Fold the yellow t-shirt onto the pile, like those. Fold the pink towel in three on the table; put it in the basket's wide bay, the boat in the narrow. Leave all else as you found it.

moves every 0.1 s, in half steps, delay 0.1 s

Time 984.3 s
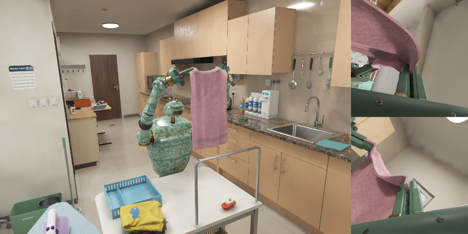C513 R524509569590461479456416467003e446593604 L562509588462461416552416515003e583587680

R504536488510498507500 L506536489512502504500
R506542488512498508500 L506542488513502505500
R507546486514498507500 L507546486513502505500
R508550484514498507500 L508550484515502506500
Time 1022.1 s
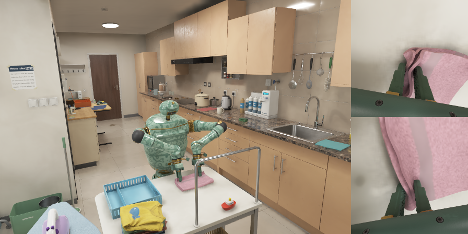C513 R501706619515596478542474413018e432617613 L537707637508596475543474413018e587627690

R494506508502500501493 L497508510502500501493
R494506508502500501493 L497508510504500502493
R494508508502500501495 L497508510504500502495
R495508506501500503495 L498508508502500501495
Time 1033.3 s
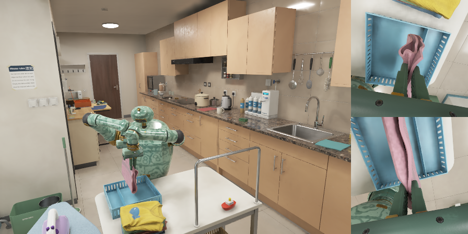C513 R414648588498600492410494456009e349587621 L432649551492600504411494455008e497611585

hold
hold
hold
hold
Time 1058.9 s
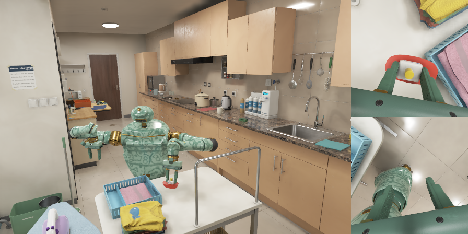C513 R352658618500600500403500525060e300623664 L488674556491597475406500535039e554633606

L452500503500512500500
L406500506500524500500
L386500505500530500500e431488439
L388498505500528500500
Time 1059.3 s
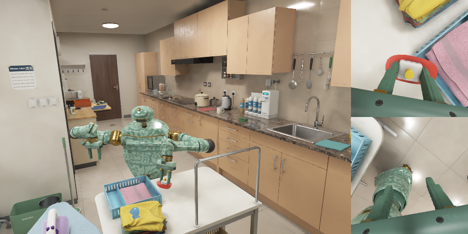C513 R352658618500600500403500525060e300623664 L475675556489597477411500545039e548633600

R500498502 L392496506500528500500
L394498506498528500500
L396498504498528502500
L400498503500528502500
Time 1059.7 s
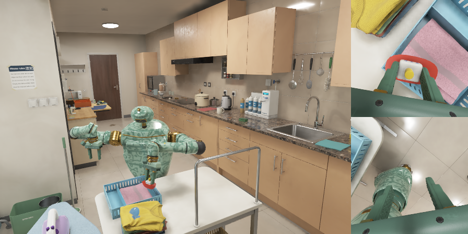C513 R352658618500600500403500525060e300624664 L452675557485597480422501563039e531631589

L408498502500526502500
L416498501498524502500
L422498501498524502500
L428498500500522500500
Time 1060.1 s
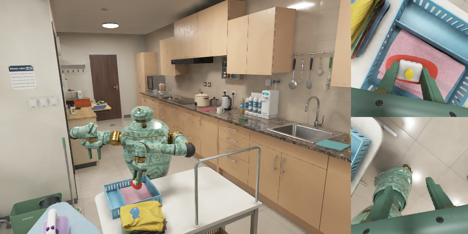C513 R352658618500600500403500525060e300624664 L432675558481597483435500576039e514632582

L434502499500518500500
L440504501498514502500
L446508500498512502500
L452510499498510502500
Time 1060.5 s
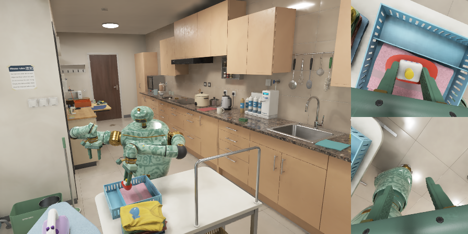C513 R352658618500600500403500525060e300624664 L418675558479597486446500584039e501634580

L454512499500508500500
L460514498500508500500
L464514500498508500500
L468512500498506502500
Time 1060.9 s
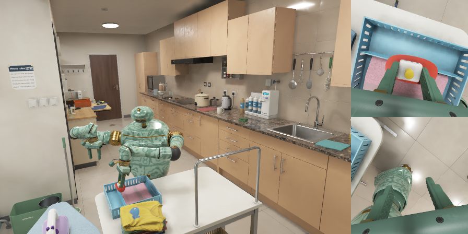C513 R352658618500600500403500525060e300624664 L409679557478597488451500587039e491636580

L472510499500506502500
L476510499500506500500
L480510500498504500500
L484508500498504500500
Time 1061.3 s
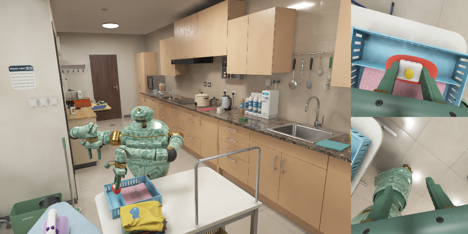C513 R352658618500600500403500525060e300624664 L403681557477597488455500589039e485639581

L490502501
hold
hold
hold
hold
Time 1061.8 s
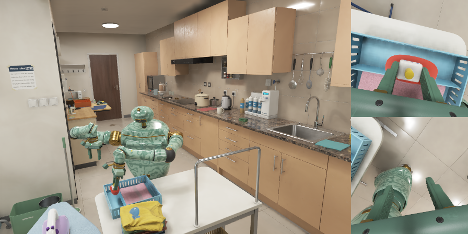C513 R352658618500600500403500525060e300624664 L401682557477597488457501590039e483639581

hold
L500508500
L500520500
L498532500
L498540500
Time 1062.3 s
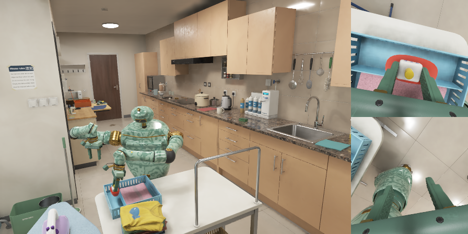C513 R352658618500600500403500525060e300624664 L401685557477597488457501590039e483641581

L496544500502500502500
L496544500
L498534498
L500524500
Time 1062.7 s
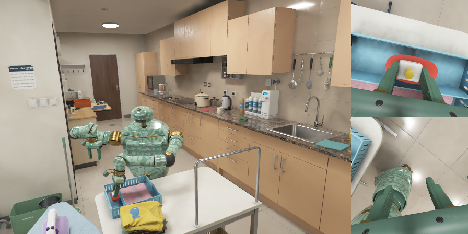C513 R352658618500600500403500525060e300624664 L400694557476597489457499590039e482647581

L500512500
L500504502
hold
hold
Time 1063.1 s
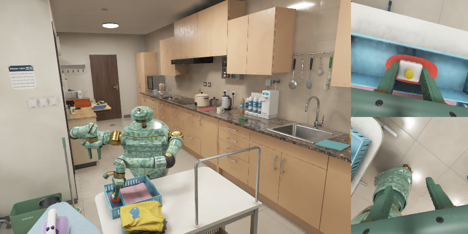C513 R352658618500600500403500525060e300624664 L400697557476597489457499590039e482649582

hold
L500500500
L500504500
hold
L502504502
L500504502
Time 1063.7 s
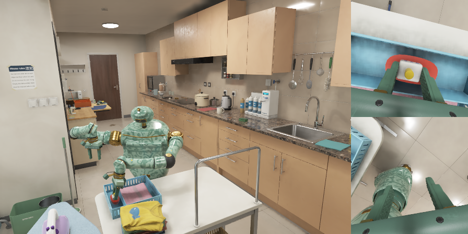C513 R352658618500600500403500525060e300624664 L400698556476597489457499590039e482650582

L500506500
L500506500
L500504502
L500504502
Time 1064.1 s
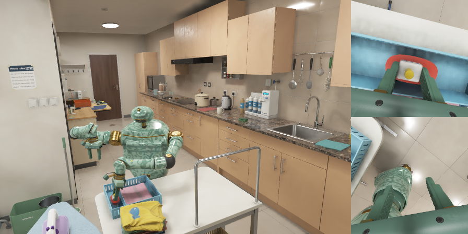C513 R352658618500600500403500525060e300624664 L400699556476597489457499590039e482651582

L500504502
L502504500
L502504500
L500504500
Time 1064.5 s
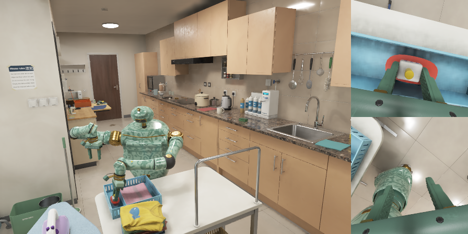C513 R352658618500600500403500525060e300624664 L400700556476597489457499590039e482651582

L500498502
hold
hold
hold
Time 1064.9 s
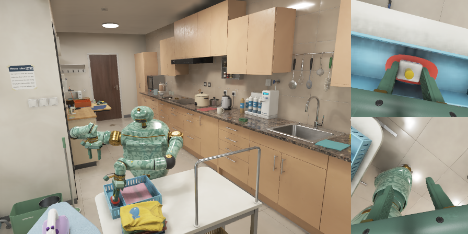C513 R352658618500600500403500525060e300624664 L400700557476597489457499590039e482652582

hold
hold
L500500500500500500525
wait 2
L500498502
hold
L500492502
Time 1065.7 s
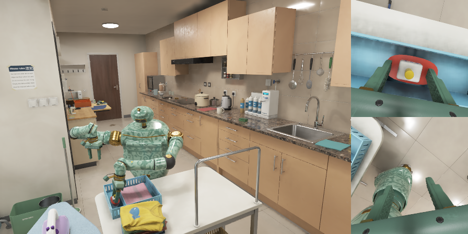C513 R352658618500600500403500525060e300624664 L400701556476597489457499590064e482652582

L502482500
L502472502
L504466504
L508462503
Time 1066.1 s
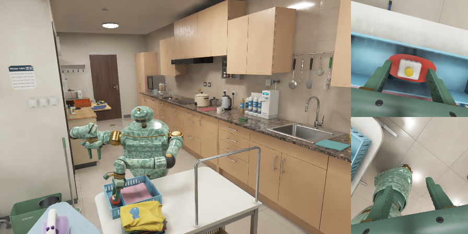C513 R352658618500600500403500525060e300624664 L400697557476597489457499590064e483650582

L511456505500498498506
L513454509
L517450510500500500503
L524448515500496498500
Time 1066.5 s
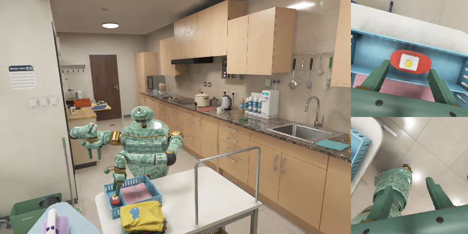C513 R352658618500600500403500525060e300624664 L402688557477597489456500590070e484644581

L532446519504488496504
L543440527505482493500
L554438534505480493504
L569438543505478493500
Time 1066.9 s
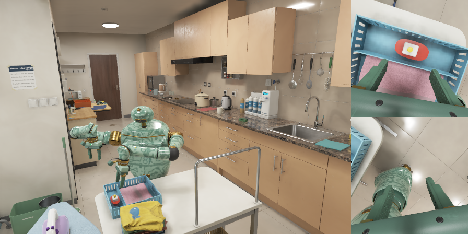C513 R352658618500600500403500525060e300624664 L409677561480597488449500586078e490635580

L580440549507478491504
L586448551507478491500
L588458552507478491504
L586472551507474491500
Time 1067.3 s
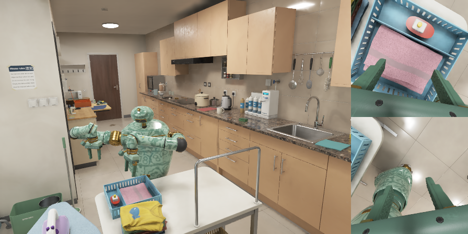C513 R352658618501600500403500525060e300624664 L425664571486598489436500577086e504621582

L586480549509468493500
L586484549509466495500
L588486549509466495504
L586488547508468495500
